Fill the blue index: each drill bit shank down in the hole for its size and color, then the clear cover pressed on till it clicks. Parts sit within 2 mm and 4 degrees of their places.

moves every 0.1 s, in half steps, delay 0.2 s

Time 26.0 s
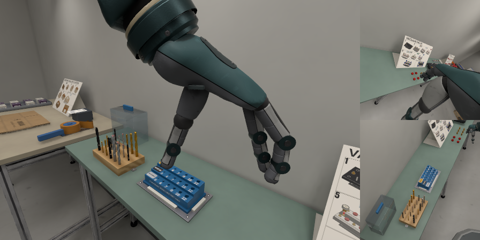C519 R512528294500600500600500492096t515488623i521606624m504606625e395478301

hold
B505500500
B518500500
B535500500
B547500500
B549500500
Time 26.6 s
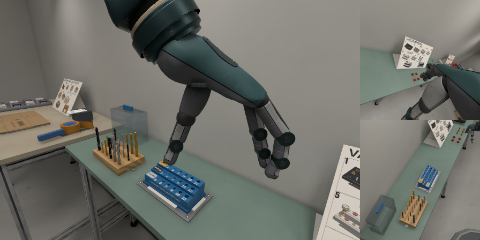C519 R513527298500600500600500491096t515488623i521606624m504606625e396478304

B543500500
B530500500
B514500500
hold
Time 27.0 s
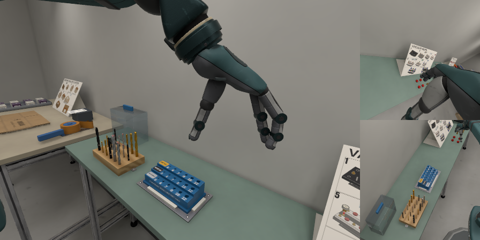C519 R522528316500600500600500492096t515488623i521606624m504606625e404478321

hold
hold
hold
hold
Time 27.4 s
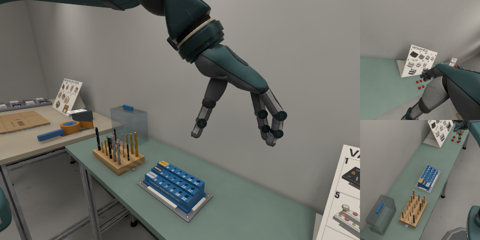C519 R523528317500600500600500491096t515488623i521606624m504606625e406478324

hold
hold
hold
Rm500498500
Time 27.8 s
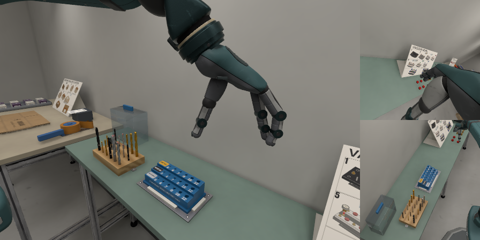C519 R523528317500600500600500491096t515488623i521606624m504606625e406478324

Ri498500500m500481499
Ri496500500m500456485
Ri495500500m501445462
Rm502459456
Ri498500500
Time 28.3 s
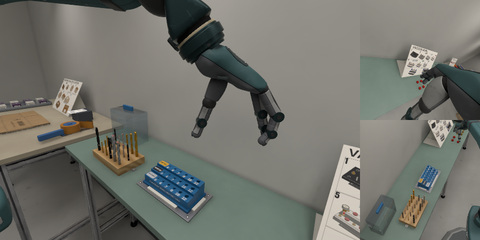C519 R523528317500600500600500492092t515488623i519605624m504584623e406478324

hold
Rm501498493
Rt500501500i499499500m500500495
R495500506500498500500t500511501i499489501
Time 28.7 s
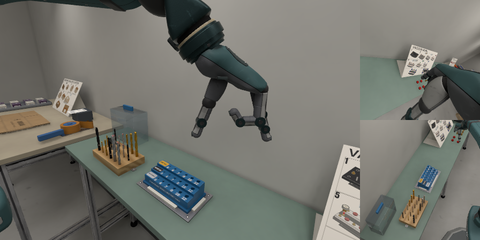C519 R523528317500600500600500492071t515488623i516605624m506544579e406478324

R488502516498496501500t500514501
R473502537498490499500t500515501i500486501
R457504560495484497500t500513500i501487500
R441506578495478497500t500513500i501487500
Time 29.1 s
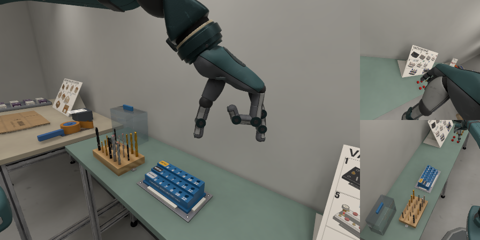C519 R522528318500600499600500493058t515497624i515596625m506544575e404477324

R434508588495476497500t500513500i500488500
R434508594495474497500t500512500i500488500
R432508597493472498500t500510500i500488500
R432508597493470498500t500509500i500488500
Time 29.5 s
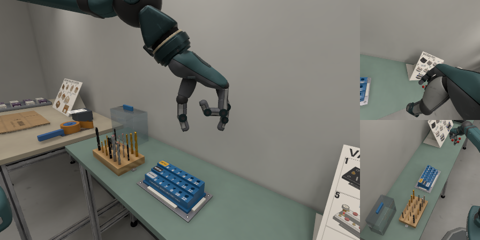C519 R511529332502600496600498507034t515513624i516580625m506544575e393472327

R430508597495470497500t500509500i500495500
R431508599495470497500t500505500i500495500
R431508599495468497500t500504500i500497500
R431508599495468497500t500501500i500498500
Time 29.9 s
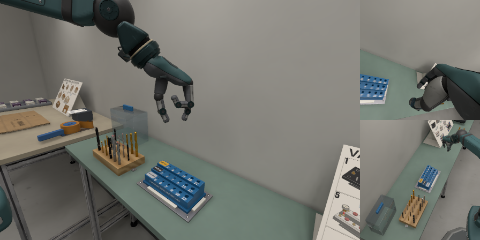C519 R497531351507599492596496528016t515525625i516567625m506544574e380470329

R429510600495468497500t501511497i501488497m500500498
R429510600497466497500t500502499i500498499m501500500
R429508600497466497500t501510497i501490497m500500498
R429508600497464497500t499497501i499505501m500500501
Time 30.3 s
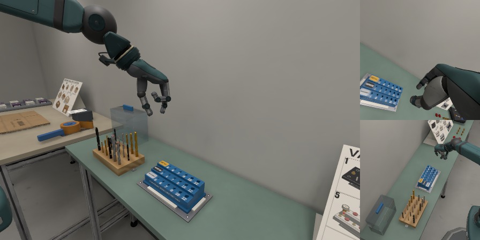C519 R481533372512599490585495552004t516532623i516560624m506544573e370469328

R427508600496464495500
R427510600496464495500
R427508600499464496500
R429508598499466496500
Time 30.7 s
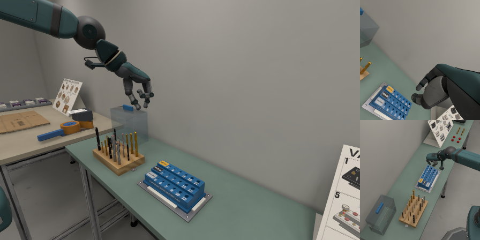C519 R469535389518598490572494570005t515532623i516561624m506544574e367469327

R431508593499468496500
R439508582499470496500
R449506569499476496500
R463504550499482498500
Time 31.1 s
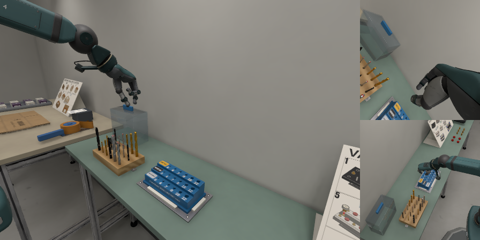C519 R455537407524597493552493585008t515530624i516563625m506544574e367469326

R475502534500490500500
R485500519502494499500
R492500509
hold
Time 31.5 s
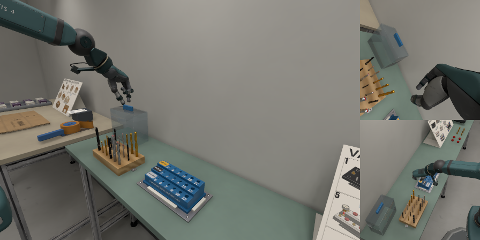C519 R448538417526596495541494591008t515530624i516563625m506544574e368469328

R499500502
hold
hold
R491504496
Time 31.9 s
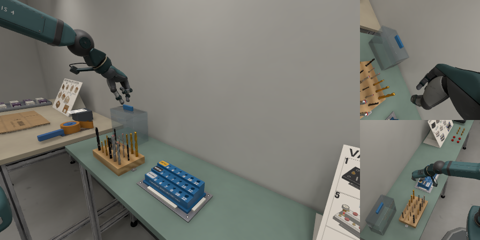C519 R447538418527596496540493592008t515530624i516563625m506544574e368469328

R479512494500498500500
R466526489500496500500
R454542486500494500500
R450564485500492500500
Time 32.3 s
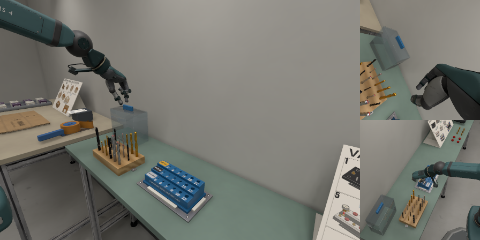C519 R445539418527596496539493592008t515530624i516563625m506544574e367469326

R452582487498492501500
R464592492
R476596495500496500500
R485588498
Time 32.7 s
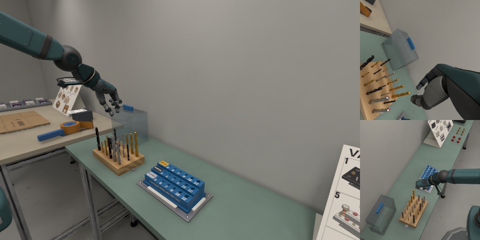C519 R435551415527596497534493594008t515530624i516563625m506544574e364469323

R492578500
R498562501
R498548501
R498532501
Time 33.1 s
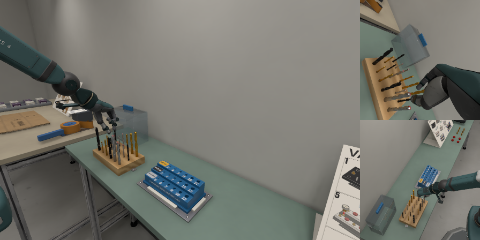C519 R432569414527596498532493594008t515530624i516563625m506544574e369469329

R500520500
R500510500
hold
hold
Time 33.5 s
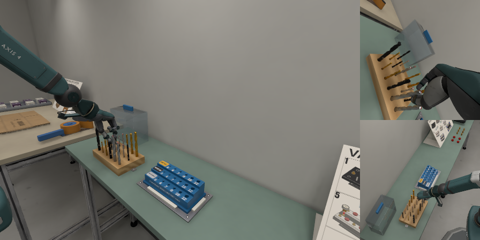C519 R432577414527596498532493594008t515530624i516563625m506544574e372469334

hold
Rt500504500i500497500
hold
Rt500504500
Rt500504500i500497500
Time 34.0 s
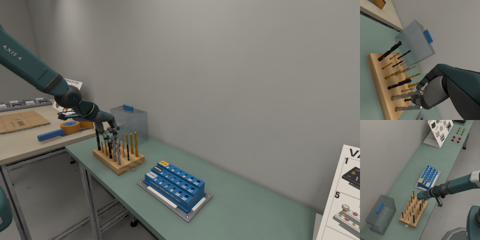C519 R432578414527596498532493594006t515532624i516562625m506544574e373469334

hold
Rt500504500i500497500
Rt500502499i500498499
Rt501506498i501494498m500500497
hold
Rt501507498i501493498m500500497
R500498500m500500497
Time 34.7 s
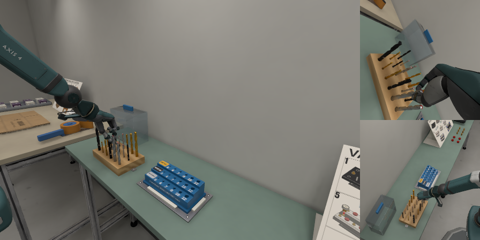C519 R432578414527596498532493594000t515536624i516559625m506544572e373469334

R500494500t501507498m500500497
R500488500t501508498i501493498m500500497
R500480500m500500497
R500468500m500500497
R500452500t500508497m500500497
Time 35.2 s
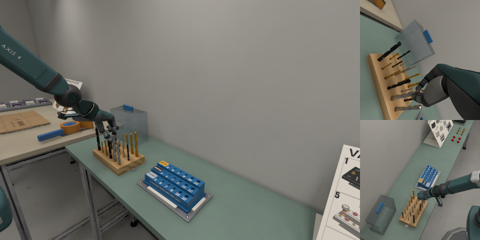C519 R432576414527596498532493594000t515536624i516558625m506544569e372469333

R500430500
R500408500m500500497
R502396499
R501394498
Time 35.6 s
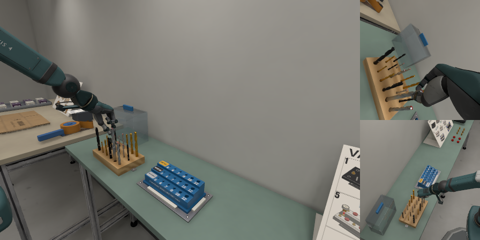C519 R432567414527596498532493594000t515537624i516559625m506544566e368469328

R518408489500506500500
R542428473500514500500
R566454456498522501500
R585478442498526501500
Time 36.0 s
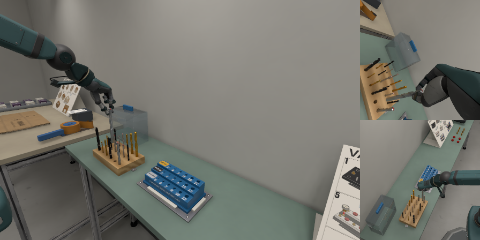C519 R433546413527596498534492594000t515537624i516559625m506544563e361469319

R597498434500530500500
R603510430500530500500
R604518428499528498500
R604522428499528498500
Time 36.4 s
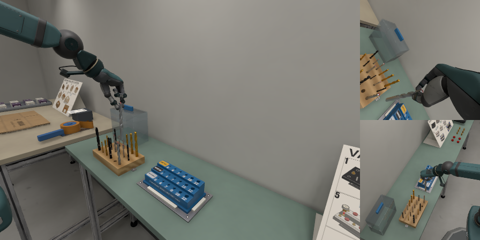C519 R448540403525596493550493586000t515537624i516559625m506544563e361469321

R602522427499526498500
R602522427499526498500
R602524427499524498500
R602526427499524498500
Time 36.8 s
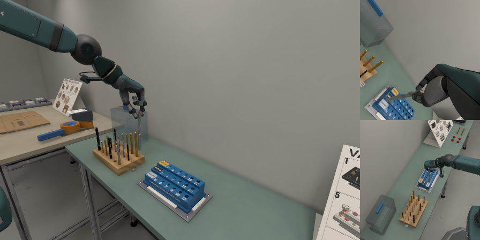C519 R469544390524596488566493575000t515537624i516559625m506544563e368469327

R602528427499522498500
R600534427498520499500
R593544433499518498500
R583554440499516498500
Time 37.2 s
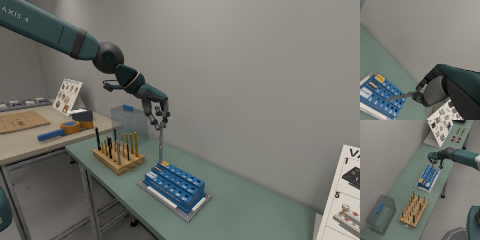C519 R489549376521596485578493563000t515537624i516559625m506544563e380470332

R561558453499512498500
R539560468499508498500
R520550482
R508536491
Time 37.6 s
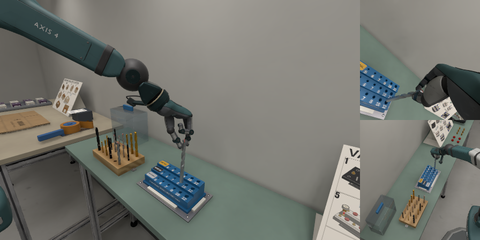C519 R505559365519596482584493554000t515537624i516559625m506544563e395473334

R501520498
R499508498
hold
hold
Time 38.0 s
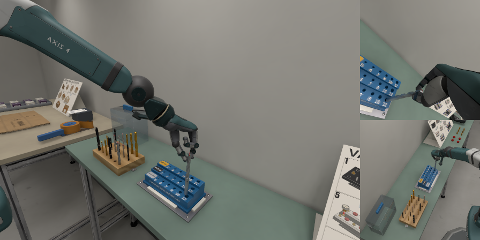C519 R508567363519596482585493552000t515537624i516559625m506544563e400475335

hold
R501502502
R501504504
R501506504t501508498i501492497m500501499
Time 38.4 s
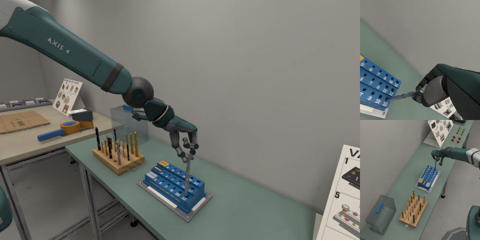C519 R508567362520596481585493552000t515537624i516559625m506544563e400475335

R502506501
R504508499
R504508499
R502506499
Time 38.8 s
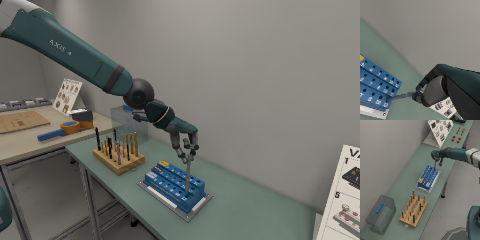C519 R508568363520596482585493552000t515536624i516558625m506545563e401476335

hold
hold
hold
R498498501
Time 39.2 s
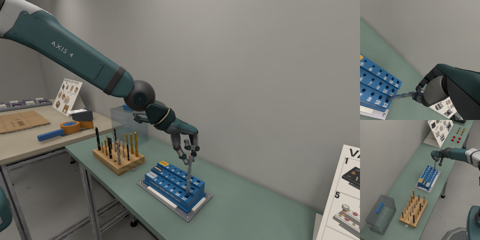C519 R509569363520596482585493552000t515537624i516558625m507545563e401476336

R498494501
R498490501
R498488501
hold
hold
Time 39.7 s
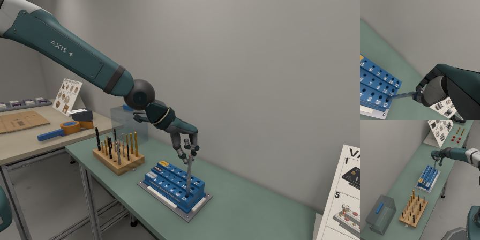C519 R509568363520596482585493552000t515537624i516558625m507545563e401476335

Rt502508498i501493498
hold
hold
R494498495
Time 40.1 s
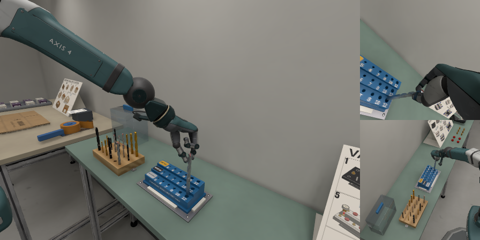C519 R508567363520596482585493552000t515537624i516558625m507545563e400476335

R493498492
R494498493
hold
hold
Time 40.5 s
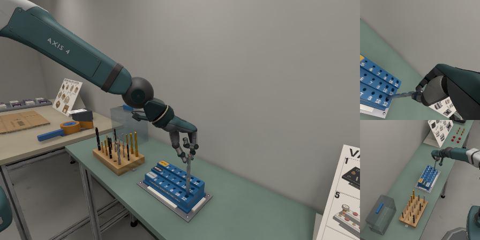C519 R508567362520596481585493552000t516537624i516558625m507545563e400475335

R498500499
R497502497
R499504498
R502506499
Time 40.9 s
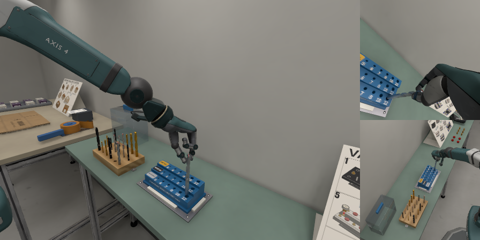C519 R507567362520596481585493552000t516537624i516558625m507545562e399475335

R504508499
R504508499
R502506499
hold
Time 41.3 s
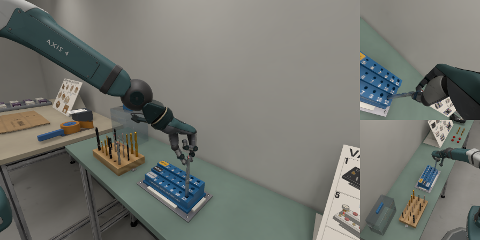C519 R507569361520596481585493552000t516537624i516558625m507545563e400475335

hold
hold
R501506502
R501514504
R502520506
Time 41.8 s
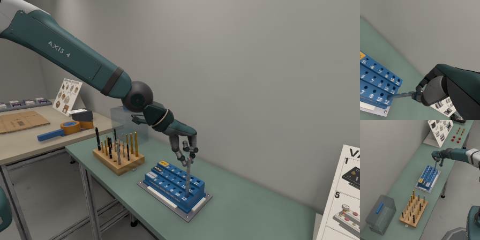C519 R508569361520596481585493552000t516537624i516558625m507545563e400476335

R501520504
R501520502
R500516500
hold
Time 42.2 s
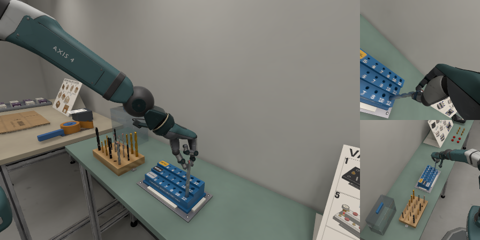C519 R508573362520596481585493552000t516537624i516558625m507545562e403477336

hold
hold
R500500500t500504499i500496499
Rt500501500i500499500
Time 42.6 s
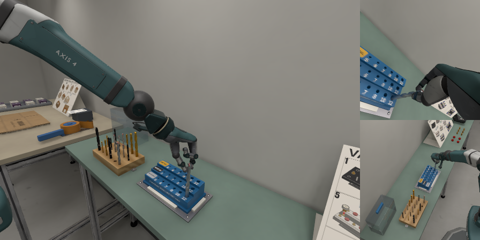C519 R508575362520596481585493552000t516537624i516559625m507545562e404477336

Rt500498500i500502500
Rt500496500i500504500
Rt500496500
Rt500496500m500500501
Rt500497500m500500502
Rm500499507
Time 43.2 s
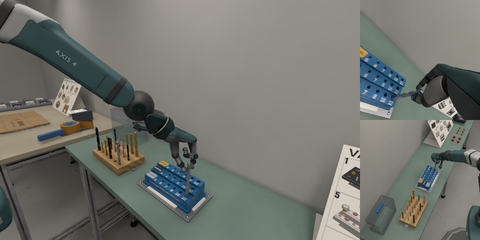C519 R508575362520596481585493552005t515534624i516562625m507545562e404477336

R500494500t500498500m500499504
R500482500m500499507
R498466501m500500505
R497452503m500500505
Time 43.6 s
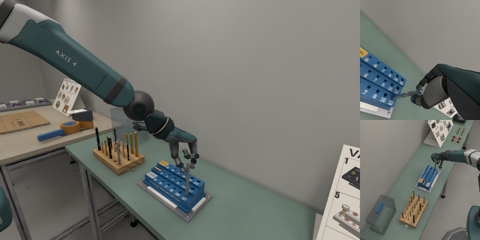C519 R508575362520596481585493552008t515531624i516563625m507544568e403477336

R483450513500496500500i500501500
R460456528500492500500m500500502
R436468546500488500500
R419480559501484502500
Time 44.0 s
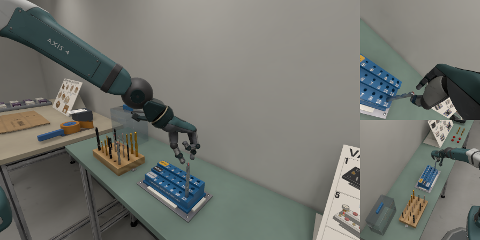C519 R507566363520596482584493553009t515530624i516563625m507544573e399475335

R413490565501482502500
R409496568500480500500
R408500571500478500500
R406500571501476502500
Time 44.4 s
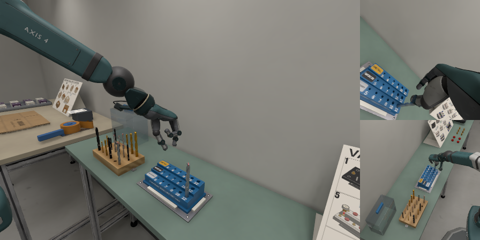C519 R489561375522596484577493563009t515530624i516564625m507544574e384470334

R407502573501476502500
R407504573501476502500
R406504571501474502500
R406502571501474502500
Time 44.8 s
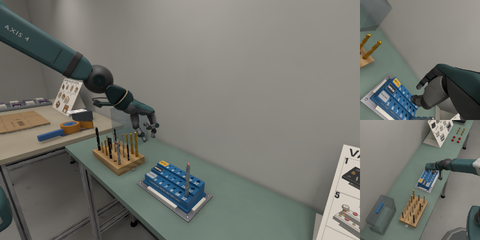C519 R473561387525596487567493574009t515530624i516564625m507544574e376469332

R405502574501472502500
R405502574501472502500
R404502572501472502500
R402502572501470502500
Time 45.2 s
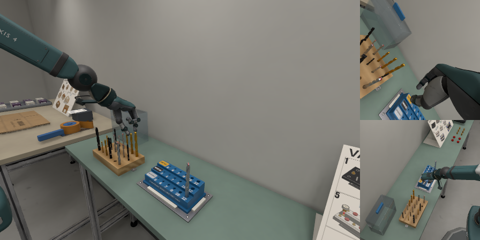C519 R452562403526596492550493586009t515530624i516564625m507544574e369469329

R403504574501470502500
R403504574501470502500
R402506572501470502500
R402506570502470501500
